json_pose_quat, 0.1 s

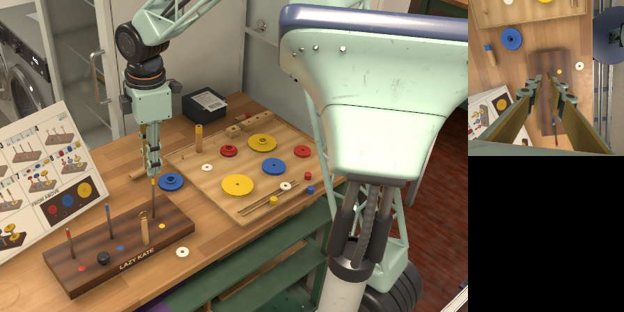R 632 115 213, 1 0 -100, -97 25 -1, 18. Base. Camera -236 603 1012, 59 -52 -62, -64 -77 4
{"arm": {"position": [0.632, 0.115, 0.213], "rotation": [0.003, -0.611, 0.791, -0.002], "gripper": 0.018}, "base": [0.000, 0.000, 0.000]}

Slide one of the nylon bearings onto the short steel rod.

{"arm": {"position": [0.650, 0.069, 0.210], "rotation": [-0.002, -0.612, 0.791, -0.001], "gripper": 0.048}}
